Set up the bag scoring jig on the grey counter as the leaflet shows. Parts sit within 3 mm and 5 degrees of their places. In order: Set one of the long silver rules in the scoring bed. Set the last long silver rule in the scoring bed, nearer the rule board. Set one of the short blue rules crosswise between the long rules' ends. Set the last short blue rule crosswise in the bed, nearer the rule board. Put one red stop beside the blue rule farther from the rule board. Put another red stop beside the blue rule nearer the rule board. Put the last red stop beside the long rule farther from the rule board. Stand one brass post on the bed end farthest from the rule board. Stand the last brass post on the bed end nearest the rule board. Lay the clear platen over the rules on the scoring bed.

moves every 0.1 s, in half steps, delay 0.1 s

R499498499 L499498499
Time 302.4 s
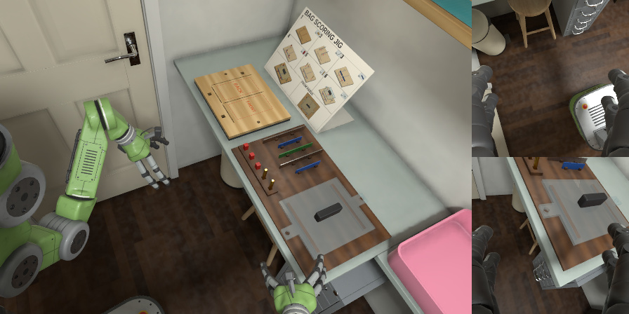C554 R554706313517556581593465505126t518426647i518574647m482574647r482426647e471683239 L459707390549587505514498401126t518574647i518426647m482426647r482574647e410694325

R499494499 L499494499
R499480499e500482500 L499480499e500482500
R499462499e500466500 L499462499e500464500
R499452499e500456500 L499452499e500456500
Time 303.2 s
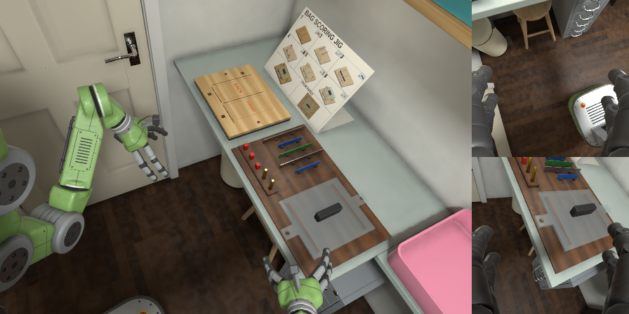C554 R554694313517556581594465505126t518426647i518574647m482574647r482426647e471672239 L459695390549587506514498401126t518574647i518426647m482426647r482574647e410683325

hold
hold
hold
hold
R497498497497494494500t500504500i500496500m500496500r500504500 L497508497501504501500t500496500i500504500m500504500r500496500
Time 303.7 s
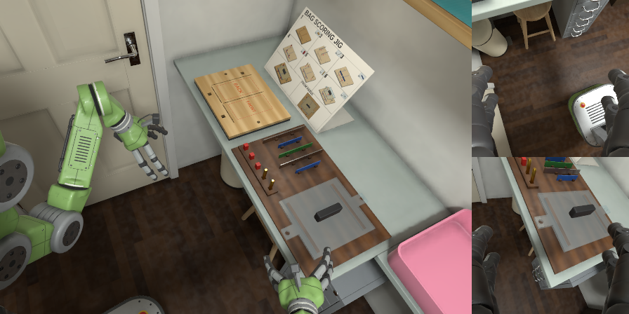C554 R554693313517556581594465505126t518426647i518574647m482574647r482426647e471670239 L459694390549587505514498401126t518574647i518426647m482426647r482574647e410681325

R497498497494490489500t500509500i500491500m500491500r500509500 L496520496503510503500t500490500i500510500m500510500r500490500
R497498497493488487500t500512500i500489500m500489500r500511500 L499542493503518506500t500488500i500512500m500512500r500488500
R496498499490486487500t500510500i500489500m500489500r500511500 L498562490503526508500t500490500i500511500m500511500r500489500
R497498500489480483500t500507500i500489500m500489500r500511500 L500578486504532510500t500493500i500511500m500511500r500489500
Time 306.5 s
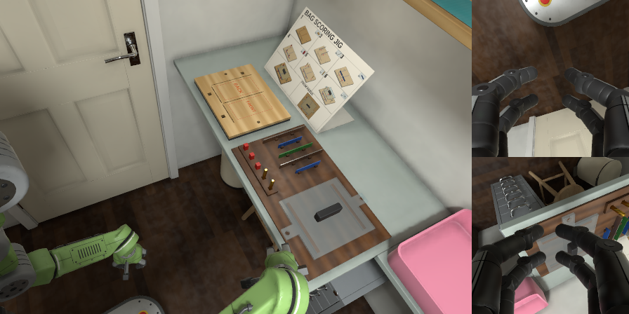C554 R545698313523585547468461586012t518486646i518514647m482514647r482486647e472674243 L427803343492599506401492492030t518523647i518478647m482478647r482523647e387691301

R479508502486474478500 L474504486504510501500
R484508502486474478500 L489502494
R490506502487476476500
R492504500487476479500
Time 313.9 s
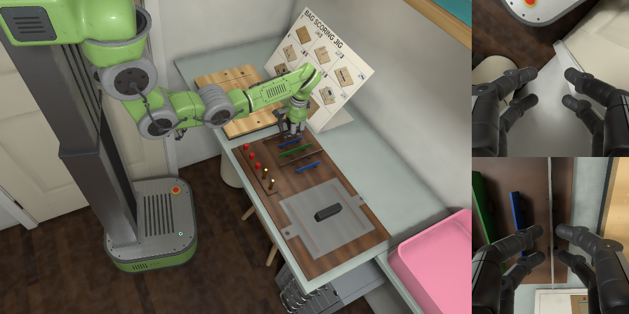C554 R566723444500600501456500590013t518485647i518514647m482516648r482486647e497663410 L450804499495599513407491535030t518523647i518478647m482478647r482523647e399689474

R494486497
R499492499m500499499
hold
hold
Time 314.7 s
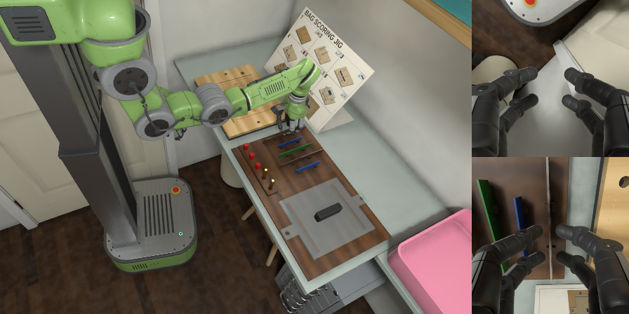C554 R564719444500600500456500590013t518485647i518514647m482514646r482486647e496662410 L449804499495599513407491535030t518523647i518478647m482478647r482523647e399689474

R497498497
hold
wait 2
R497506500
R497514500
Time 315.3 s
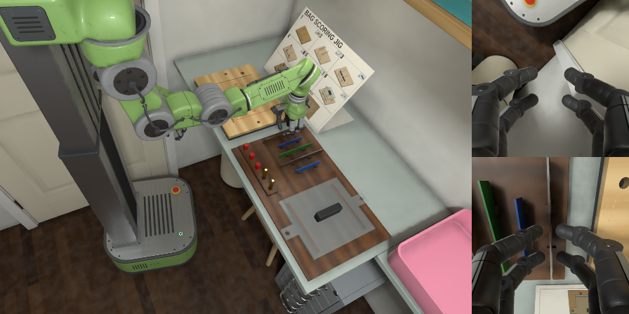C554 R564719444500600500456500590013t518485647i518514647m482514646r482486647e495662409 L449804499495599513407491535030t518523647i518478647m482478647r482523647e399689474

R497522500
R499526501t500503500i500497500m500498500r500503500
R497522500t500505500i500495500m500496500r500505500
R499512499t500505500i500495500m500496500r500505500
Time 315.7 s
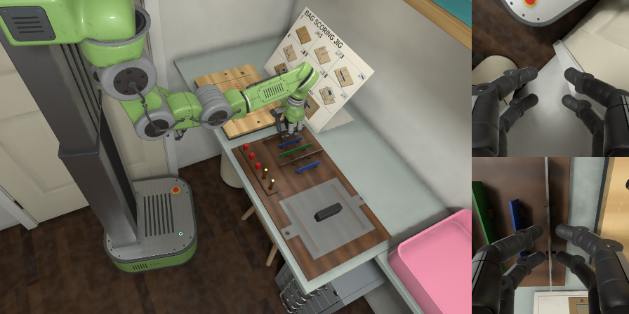C554 R564724444500600500456500590012t518486647i518514647m482514646r482486647e495663410 L449804499495599513407491535030t518523647i518478647m482478647r482523647e399689474

R499506499t500505500i500495500m500495500r500505500
Rt500505500i500495500m500495500r500505500
Rt500505500i500495500m500495500r500505500
Rt500499500i500499500m500498500r500501500
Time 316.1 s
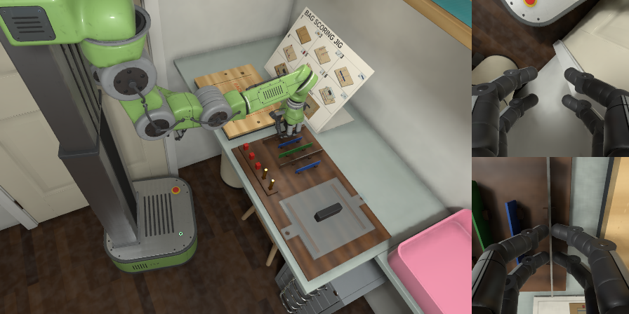C554 R564726444500600500456500590000t518492647i518509647m482509647r482492647e495664410 L449804499495599513407491535030t518523647i518478647m482478647r482523647e399689474

Rt500508495i500486493m500488494r500513493
Rt500517490i500474485m500476486r500525485
R499496499t500524486i500467478m500468479r500533478
R499486499t500522487i500468479m500469480r500531479
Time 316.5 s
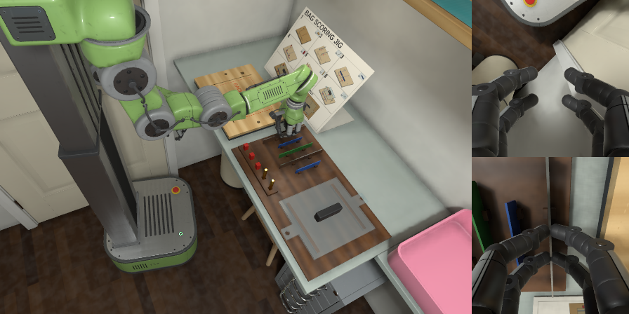C554 R564726444500600500456500590000t518494646i518507646m482507646r482494646e495664410 L449804499495599513407491535030t518523647i518478647m482478647r482523647e399689474

R497474500r500531480
R492460506r500530480
R485452519
R473454536
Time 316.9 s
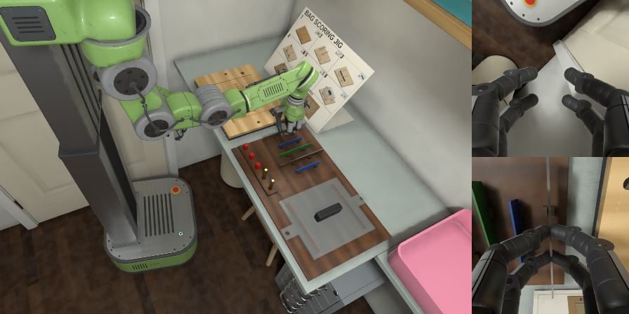C554 R564721445500600500456500590000t518494646i518506646m482507646r482495646e495662410 L449804499495599513407491535030t518523647i518478647m482478647r482523647e399689474

R460464553
R447472568
R440480581
R436488585
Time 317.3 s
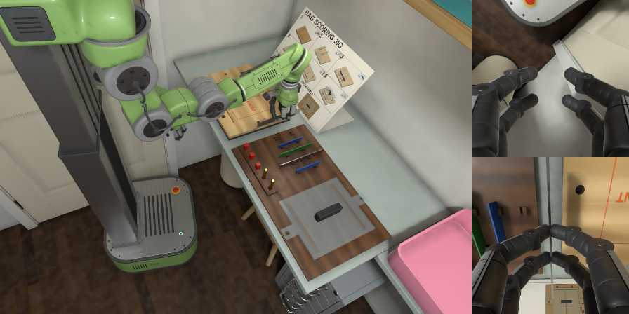C554 R556713456500600500456500590000t518494646i518506646m482507646r482495646e491659414 L449804499495599513407491535030t518523647i518478647m482478647r482523647e399689474

R434492587e479496538
R434496587e481496540
R436498585e482492541
R437496587e483488543
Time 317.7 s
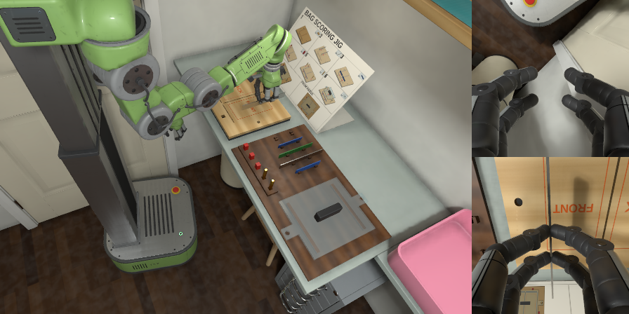C554 R542712474500600500456500590000t518494646i518506646m482507646r482495646e487658422 L449804499495599513407491535030t518523647i518478647m482478647r482523647e399689474

R436500585
R434500587
R436502585
R437508581
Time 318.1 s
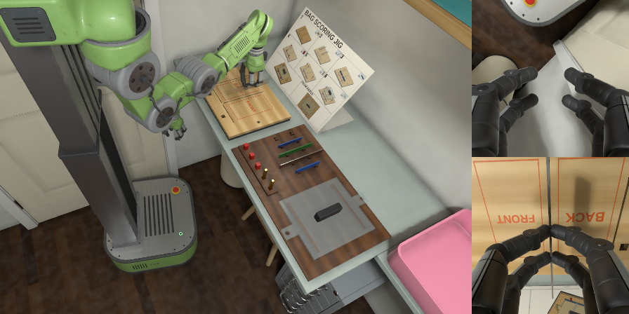C554 R529712493500600500456500590000t518494646i518506646m482507646r482495646e483655432 L449804499495599513407491535030t518523647i518478647m482478647r482523647e399689474

R443514576
R453520560
R466526543
R483526520
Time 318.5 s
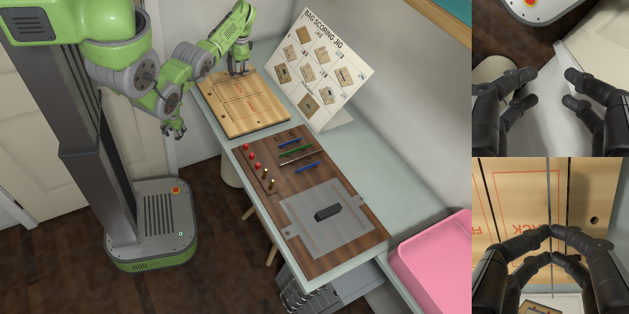C554 R517715510500600499456500590000t518494646i518506646m482507646r482495646e480651442 L449804499495599513407491535030t518523647i518478647m482478647r482523647e399689474

R494520506
R500510497
hold
hold
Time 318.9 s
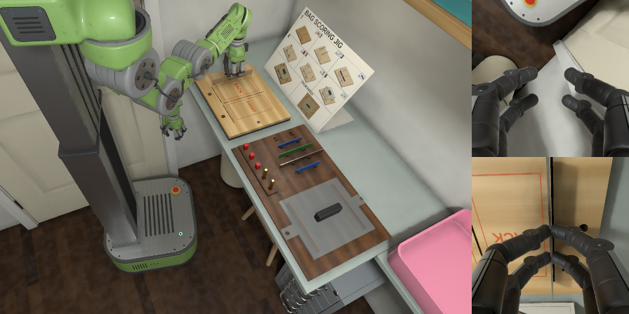C554 R514720513500600500456500590000t518494646i518506646m482507646r482495646e479652444 L449804499495599513407491535030t518523647i518478647m482478647r482523647e399689474

hold
R497500500499500499500
R496502501494500497500
R494504503
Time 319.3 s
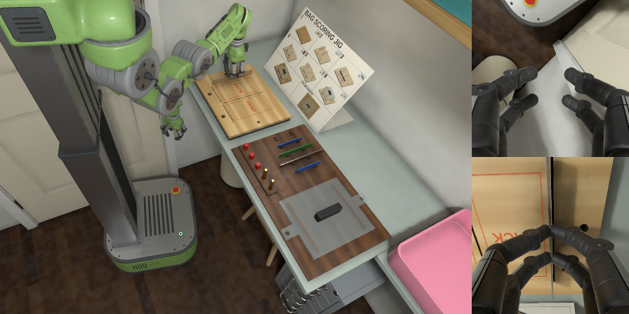C554 R514720513500600499456501590000t518494646i518506646m482507646r482495646e479652445 L449804499495599513407491535030t518523647i518478647m482478647r482523647e399689474

R496506501
R499508499
R497508497
R499508496
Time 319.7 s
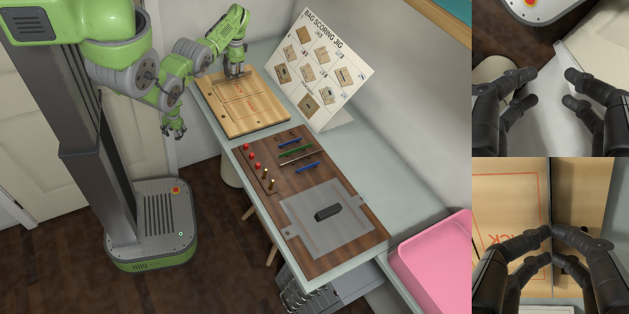C554 R514722514501600498456503590000t518494646i518506646m482507646r482495646e479652446 L449804499495599513407491535030t518523647i518478647m482478647r482523647e399689474

R499512496499500499500
R499498499500500500500
hold
hold
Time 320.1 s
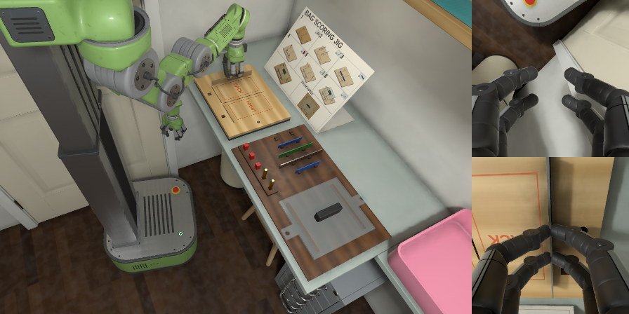C554 R514721514501600498456502590000t518494645i518506646m482507646r482495646e479651447 L449804499495599513407491535030t518523647i518478647m482478647r482523647e399689474

hold
R499498496
hold
hold
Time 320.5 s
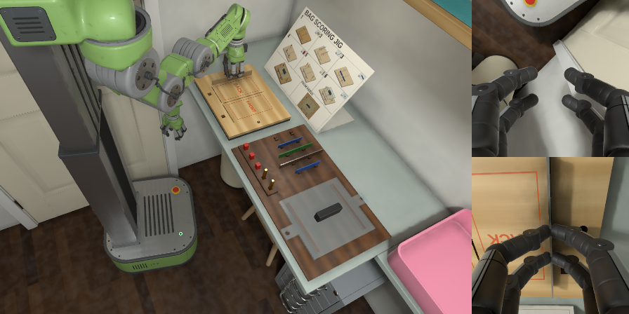C554 R514722514501600498456502590000t518494645i518506646m482507646r482495646e479652446 L449804499495599513407491535030t518523647i518478647m482478647r482523647e399689474

R497498497499500499500
R499494499
R499496499
R499500499
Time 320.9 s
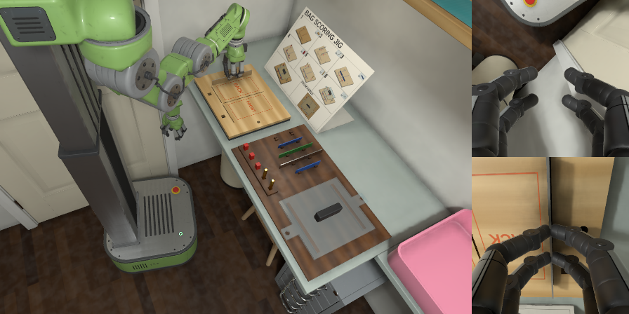C554 R514721514501600497456503590000t518494645i518506646m482507646r482495646e479651447 L449804499495599513407491535030t518523647i518478647m482478647r482523647e399689474

R499506496t500521488m500469480r500529481
R500506497
R500510497
R499514496
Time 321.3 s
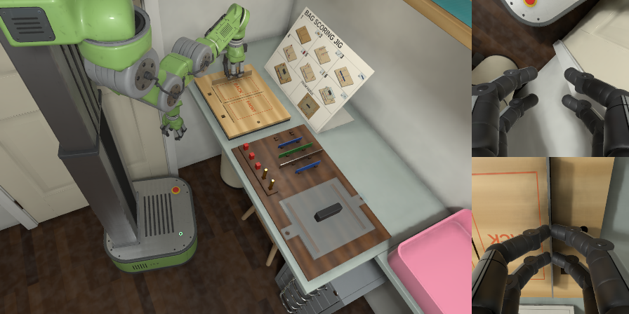C554 R514722514501600497456503590000t518494645i518506646m482507646r482495646e479651447 L449804499495599513407491535030t518523647i518478647m482478647r482523647e399689474

R499498499
R500498497
hold
hold
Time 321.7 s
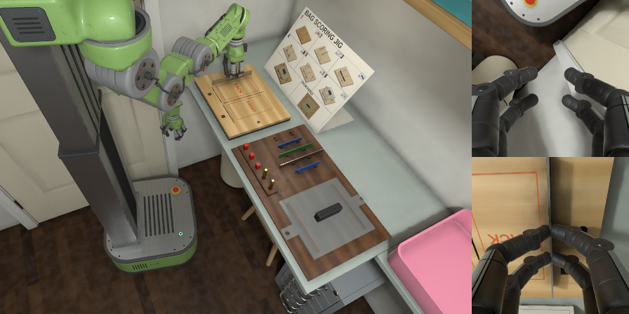C554 R514722514501600497456503590000t518494646i518506646m482507646r482495646e479651447 L449804499495599513407491535030t518523647i518478647m482478647r482523647e399690474

hold
hold
hold
R497502497
R497504497
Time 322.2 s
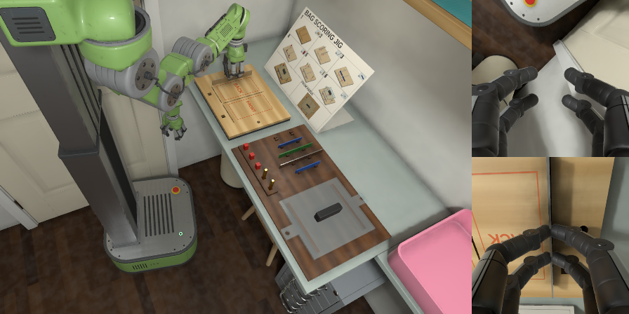C554 R514722514501600497456503590000t518494646i518506646m482507646r482495646e480651447 L449804499495599513407491535030t518523647i518478647m482478647r482523647e399689474

hold
hold
hold
R499502499
hold
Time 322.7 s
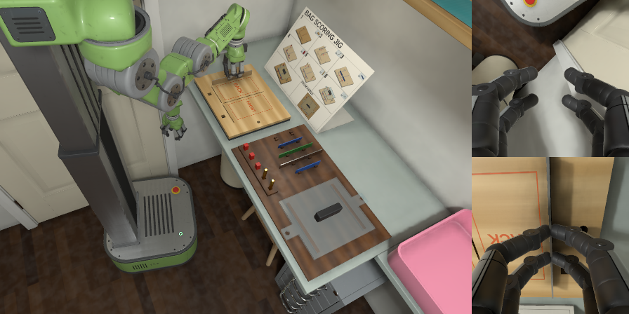C554 R514722514501600497456503590000t518494646i518506646m482507646r482495646e479651447 L449804499495599513407491535030t518523647i518478647m482478647r482523647e399689474

R499500496
R499498496
R500498497
R500498497
R497496494
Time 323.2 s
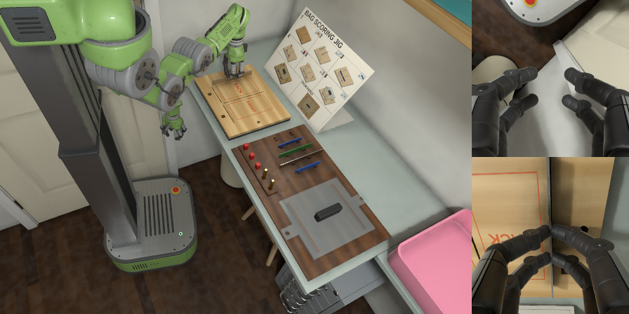C554 R514722514501600497456503590000t518494646i518506646m482507646r482495646e479651447 L449804499495599513407491535030t518523647i518478647m482478647r482523647e399689474

R496498496
R496502499
R499504499
R499506499
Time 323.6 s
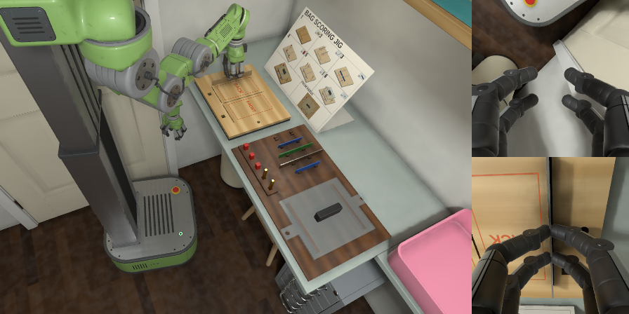C554 R514722514501600497456503590000t518494646i518506646m482507646r482495646e479651446 L449804499495599513407491535030t518523647i518478647m482478647r482523647e399689474

hold
hold
R497502500
hold
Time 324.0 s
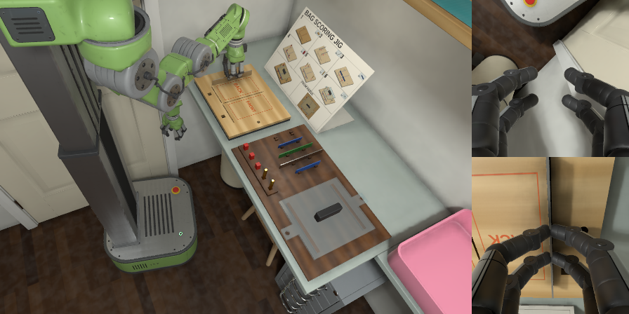C554 R514722514501600497456503590000t518494646i518506646m482507646r482495646e479651447 L449804499495599513407491535030t518523647i518478647m482478647r482523647e399689474

hold
R500496500
R500494500i500468478r500529482
R500500497
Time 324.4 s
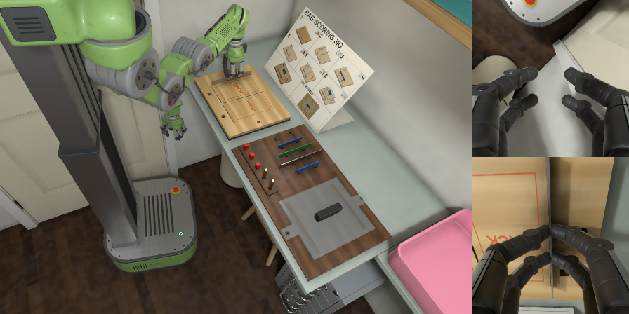C554 R514722514501600497456503590000t518494646i518506646m482507646r482495646e479651447 L449804499495599513407491535030t518523647i518478647m482478647r482523647e399689474

R499504496
R499504499500500497500
R499504499
R499506499
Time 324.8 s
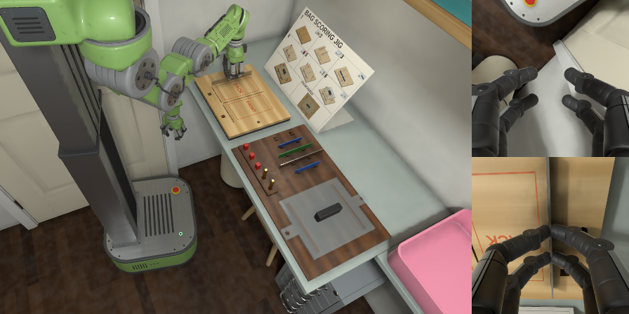C554 R514723514502600497456504590000t518494646i518506646m482507646r482495646e479652447 L449804499495599513407491535030t518523647i518478647m482478647r482523647e399689474

R500506497501500499500
R500504497501502496500
R500504497503502494500
R500504497503500494500
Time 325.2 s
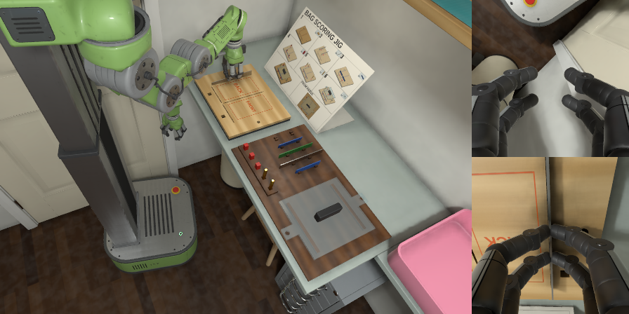C554 R514723514505600498456504590000t518494646i518506646m482506645r482495646e478653446 L449804499495599513407491535030t518523647i518478647m482478647r482523647e399689474

R500506497503500494500
R500506497501498496500
hold
R500506497499498501500
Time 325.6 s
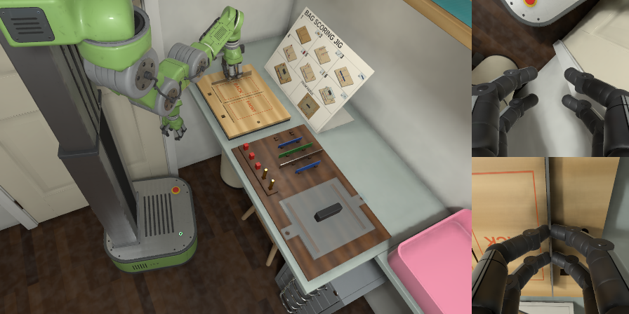C554 R514723514508600500456504590000t518494646i518506646m482506646r482494646e477655445 L449804499495599513407491535030t518523647i518478647m482478647r482523647e399689474

R500506497497498503500
R501500499501500499500
hold
hold
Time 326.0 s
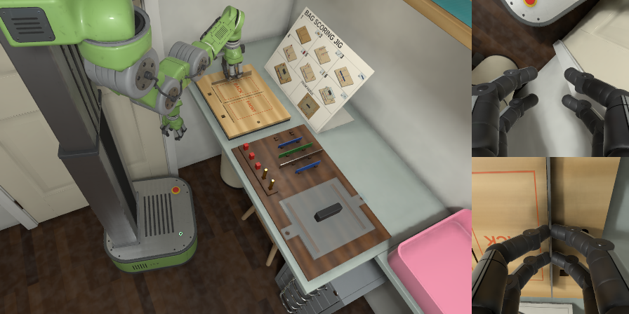C554 R514723514508600499455504589000t519494646i518506646m482506645r482494646e477654445 L449804499495599513407491535030t518523647i518478647m482478647r482523647e399689474

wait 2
Rt500512494i500481490m500482490r500517491
R500502497t500501499i500498499m500498499r500502499
Rt500499500i500501500m500501500r500499500
Rt500499500i500501500m500501500r500499500
R501500499t500498500i500501500m500501500r500499500
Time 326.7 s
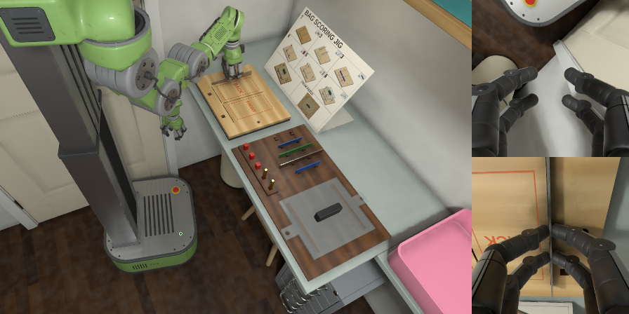C554 R514723514508600500456504589000t519493646i518508646m482508646r482493646e477655445 L449804499495599513407491535030t518523647i518478647m482478647r482523647e399689474

R499496499t500498500i500502500m500502500r500498500
R499486499t500494500i500505500m500505500r500494500
R499474496t500495500i500505500m500505500r500494500
R503460489
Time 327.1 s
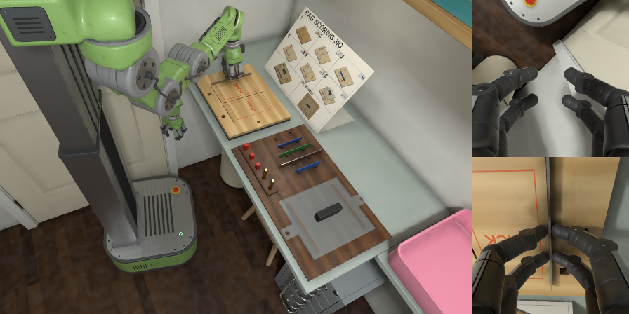C554 R514723514508600500455504589005t519489646i518510646m482511646r482490646e476655444 L449804499495599513407491535030t518523647i518478647m482478647r482523647e399689474

R508454480501500496500r500498500
R519456463504500490500
R531464443508500486500
R539474429511500477500
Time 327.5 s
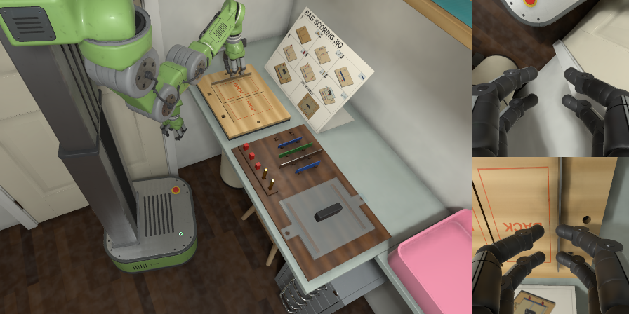C554 R516714511512599502455504589012t519486646i518514646m482514646r482486646e475655440 L449804499495599513407491535030t518523647i518478647m482478647r482523647e399689474

R544484420514500472500
R547492415514500469500
R547496415515498467500
R550498412514498469500
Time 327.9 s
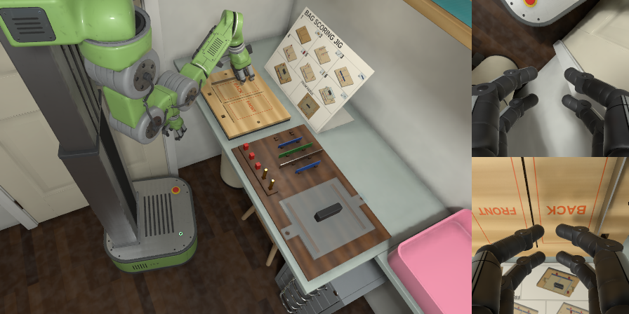C554 R526710495530595512456503590012t519486646i518514647m482514646r482486646e470665422 L449804499495599513407491535030t518523647i518478647m482478647r482523647e399689474

R553500409512500473500
R554502408508500483500
R557502408504500493500
R558500409
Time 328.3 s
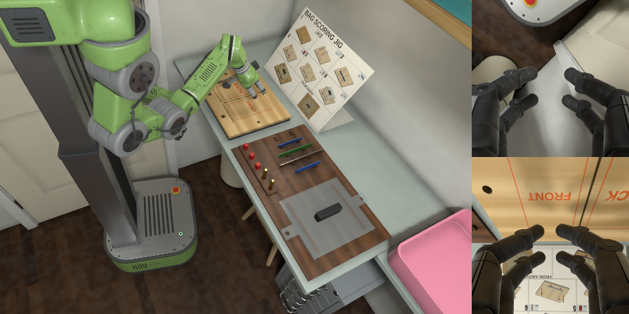C554 R538709476546586521455502589012t519486646i518514647m482514646r482486646e463674404 L449804499495599513407491535030t518523647i518478647m482478647r482523647e399689474

R559500412499502501500
R559500412497502506500
R557500410496500510500
R556498415492500520500
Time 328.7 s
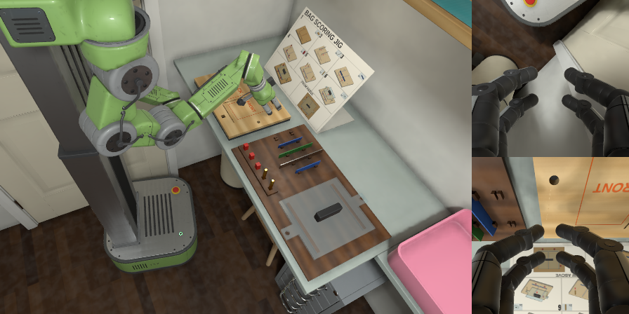C554 R551709457545587521456501590012t519486646i518514647m482514646r482486646e464675398 L449804499495599513407491535030t518523647i518478647m482478647r482523647e399689474

R556496420488502527500
R554496424483502531500e581466515
R552500427482500533500
R553502429485500533500
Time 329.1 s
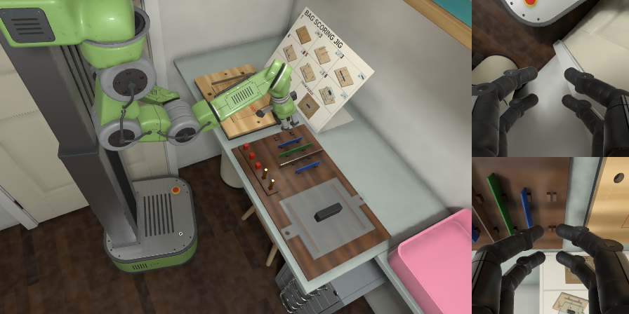C554 R562709440528595514456500590012t519486646i518514647m482514646r482486646e477669400 L449804499495599513407491535030t518523647i518478647m482478647r482523647e399689474

R553506429486502531500
R546512430486500526500
R540516436489500520500
R529526453493500510500
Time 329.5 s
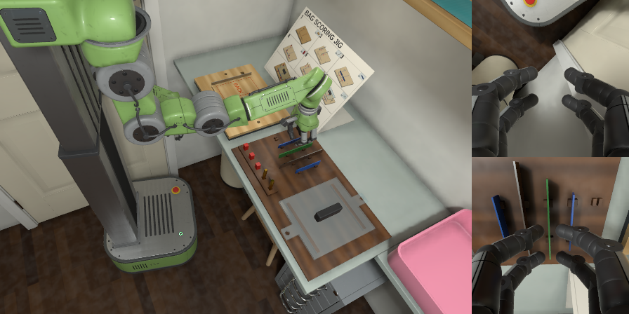C554 R573711424505600503455499590012t519486646i518514647m482514646r482486646e496660400 L449804499495599513407491535030t518523647i518478647m482478647r482523647e399690474

R517532472497500503500
R507530487
R500520497
hold
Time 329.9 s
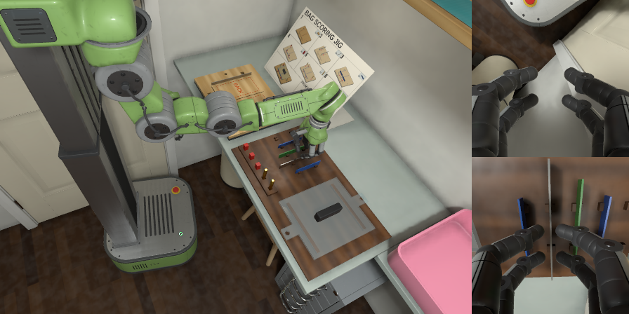C554 R578718417499600501455499590012t519486646i518514647m482514646r482486646e503659399 L449804499495599513407491535030t518523647i518478647m482478647r482523647e398689474

R497502500
hold
R497500500
R499500501
R499506501
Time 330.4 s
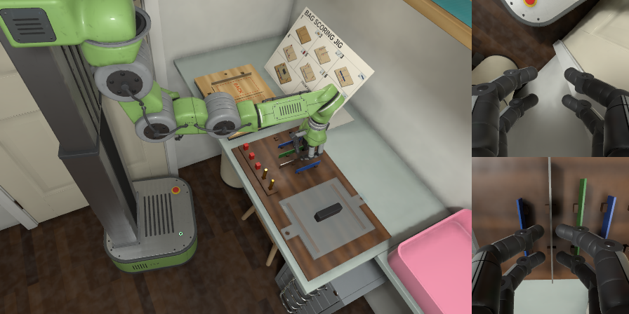C554 R577719417500600501456500590012t519486646i518514647m482514646r482486646e502660399 L449804499495599513407491535030t518523647i518478647m482478647r482523647e399689474

R499514501
R499522501
R499526501t500501500i500497500m500498500r500502500
R499522501t500504500i500495500m500496500r500505500
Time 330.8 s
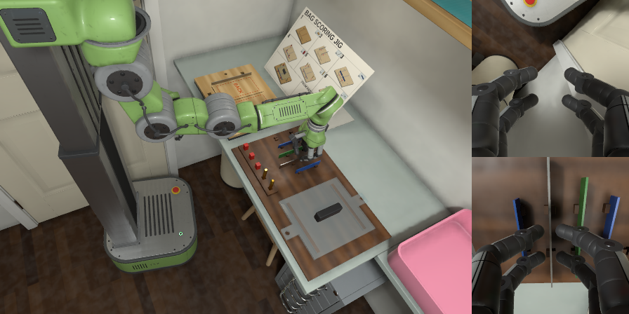C554 R578722417500600500456500590012t519486646i518514647m482514646r482486646e502661399 L449804499495599513407491535030t518523647i518478647m482478647r482523647e399689474

R499514499
R499506499t500504500i500495500m500496500r500505500
Rt500504500i500495500m500496500r500505500
Rt500503501i500495500m500496500r500505500
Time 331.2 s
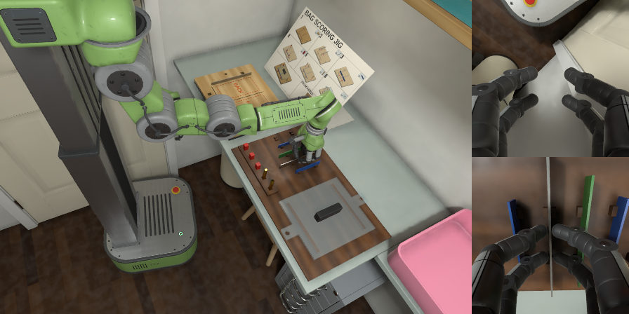C554 R578726417500600501456500590003t519490646i518509647m482510646r482490647e502662399 L449804499495599513407491535030t518523647i518478647m482478647r482523647e399689474

Rt500504501i500499500m500496501r500502500
R497500500t500501500i500497499m500499500r500502499
Rt500508495i500485493m500487494r500514493
Rt500517490i500473484m500475485r500526485
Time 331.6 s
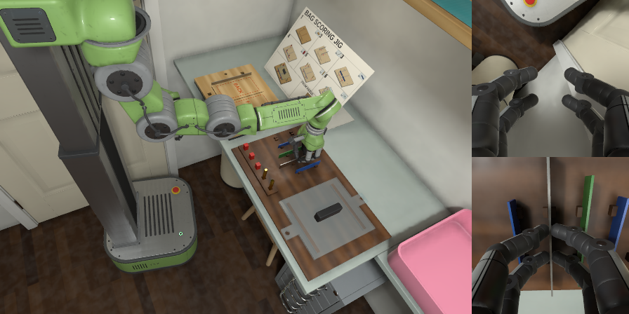C554 R578726417501600501456500590000t519492647i518508648m482508647r482492647e502662399 L449804499495599513407491535030t518523647i518478647m482478647r482523647e399689474

Rt500522487i500466478m500468479r500533479
R499492499i500468479m500470480
R497480500r500531480
R494466503
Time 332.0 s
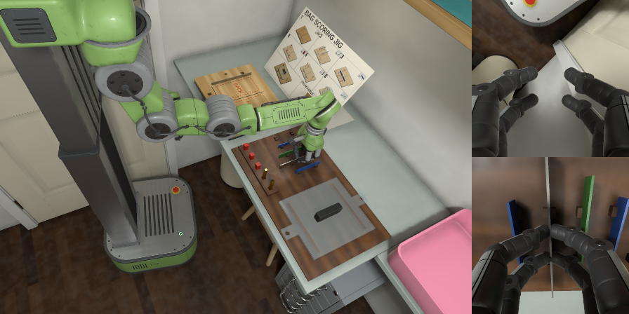C554 R578726417500600501456500590000t519494646i518506646m482506646r482494646e502662399 L449804499495599513407491535030t518523647i518478647m482478647r482523647e399690474

R490454513
R478450529
R462456547
R450466566
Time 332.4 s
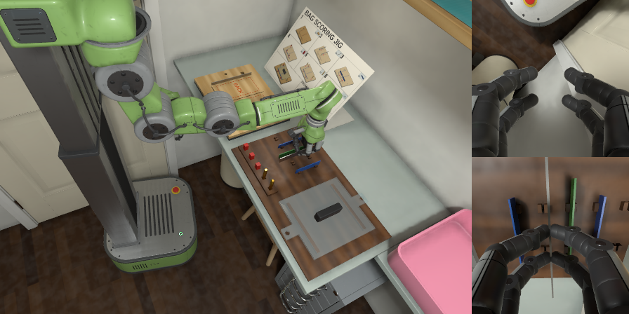C554 R575717420501600501456500590000t519494646i518506646m482506646r482494646e500659400 L449804499495599513407491535030t518523647i518478647m482478647r482523647e399689474

R441476580
R437486587
R434492590
R434496590
